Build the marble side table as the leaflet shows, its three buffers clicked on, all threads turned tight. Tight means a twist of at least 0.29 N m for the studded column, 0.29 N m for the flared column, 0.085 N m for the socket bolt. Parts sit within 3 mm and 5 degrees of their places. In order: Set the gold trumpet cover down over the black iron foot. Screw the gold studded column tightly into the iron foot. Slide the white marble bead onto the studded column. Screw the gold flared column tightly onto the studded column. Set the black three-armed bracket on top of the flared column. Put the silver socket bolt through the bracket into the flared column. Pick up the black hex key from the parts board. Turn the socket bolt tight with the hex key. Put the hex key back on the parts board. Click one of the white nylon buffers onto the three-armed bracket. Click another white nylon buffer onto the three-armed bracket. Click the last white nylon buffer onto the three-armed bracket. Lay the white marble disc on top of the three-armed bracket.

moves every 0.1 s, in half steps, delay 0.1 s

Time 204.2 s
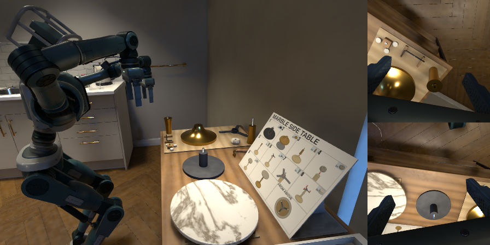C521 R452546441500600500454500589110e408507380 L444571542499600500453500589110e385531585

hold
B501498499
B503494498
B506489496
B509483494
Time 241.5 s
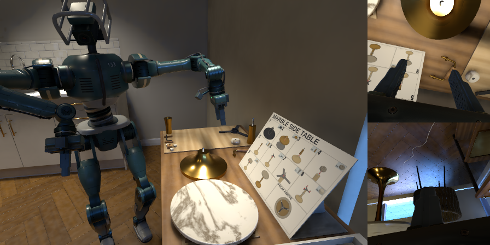C521 R398598392511582444598500518000e330519401 L539582466516599501490500600065e519523539

R500546500e501546499 L500546500e500542500
R500536500e500536500 L501536499e500536500
R500532500e499534501 L500532500e500536500
R500524500e496530501 L500524500e500534500
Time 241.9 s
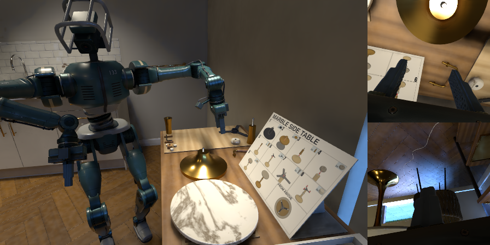C521 R398608392511582444598500518000e330528401 L539592466516599501490500600065e519532539

R500510500 L500510500
hold
hold
hold
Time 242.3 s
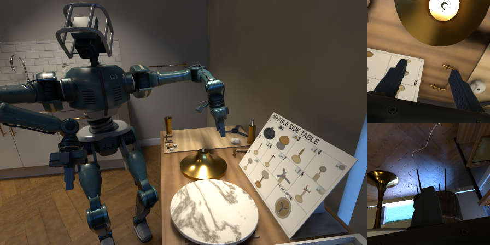C521 R398610392511582444598500518000e330530401 L539594466516599501490500600065e519534539

hold
L510502510
L522502523
L538500539
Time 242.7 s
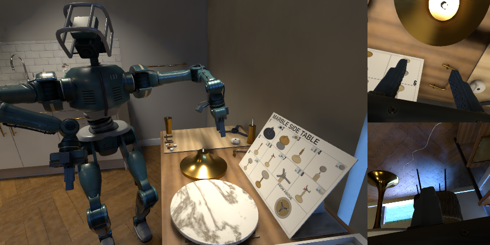C521 R398610392511582444598500518000e330530401 L541594467516599501490500600065e519535541

L553500552
L564502563
L568502568
L571500570
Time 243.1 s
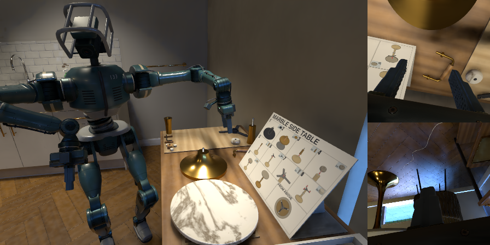C521 R398610392511582444598500518000e330530401 L553594479516599501490500600065e518537550

L571500570
L570500569
L570500569
L571502570
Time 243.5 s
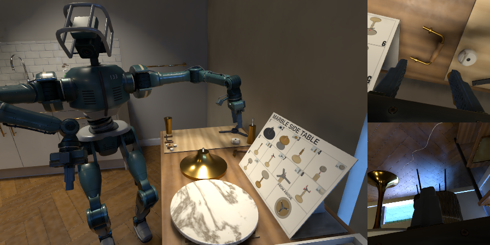C521 R398610392511582444598500518000e330530401 L567594493516599501490501600065e517538555

L570502569
L570500569
L568500568
L565500565
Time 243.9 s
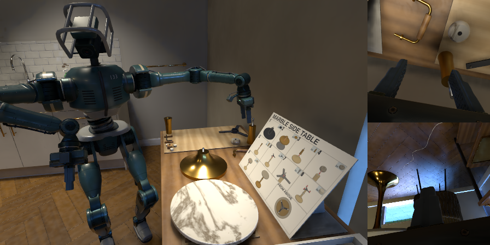C521 R398610392511582444598500518000e330530401 L584595510516599501490501600065e516539556

L559500557e506490469
L542500540e508490470
Re500496500 L528496526501498499500e506500477
L513500513e504504487
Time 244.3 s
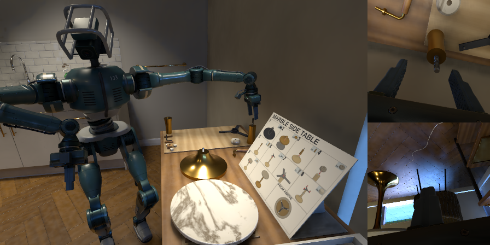C521 R398610392511582444598500518000e329530401 L596594521516599501490501600065e518538550

Le501496496
hold
L500498497
L500502500
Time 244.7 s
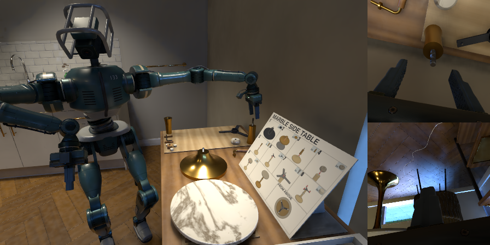C521 R398610392511582444598500518000e330530401 L596595523516599502490500599065e518538549

L500512503
L500526506
L500548506
L500566506
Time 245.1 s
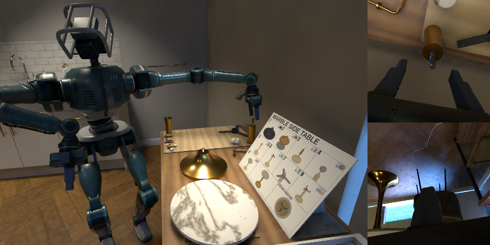C521 R398610392511582444598500518000e330530401 L596597523516599502490500599065e518539550

L501570504
L500562500
L500542500
L500522500
